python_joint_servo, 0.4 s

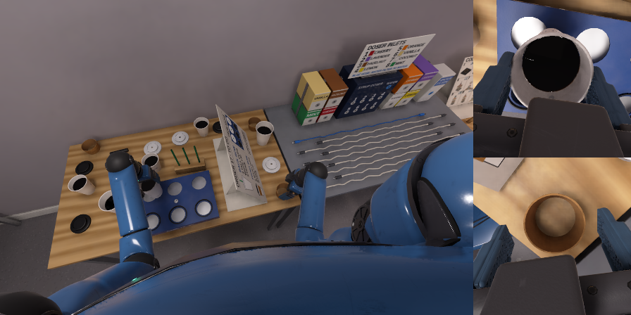R joints 31 -9 96 17 -86 -84, 374 -318 80, 18 23 -96, 79 -62 0, 94. L joints 6 7 97 1 -96 -6, 507 259 174, 15 0 -99, 0 -100 0, 79. Torso joints 845. Base. Head -14 60. Camera 95 -16 954, 48 -12 -87, -25 -97 0
right.servo_j([0.545, -0.151, 1.676, 0.295, -1.496, -1.468])
right.gripper.move(0.094)
left.servo_j([0.109, 0.117, 1.700, 0.017, -1.671, -0.111])
left.gripper.move(0.079)
torso.move(0.845)
base.move(0.000, 0.000, 0.000)
head.move(-0.248, 1.050)

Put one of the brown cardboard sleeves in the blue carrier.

right.servo_j([0.549, -0.132, 1.543, 0.300, -1.390, -1.505])
left.servo_j([0.109, 0.116, 1.703, 0.017, -1.672, -0.111])
left.gripper.move(0.077)
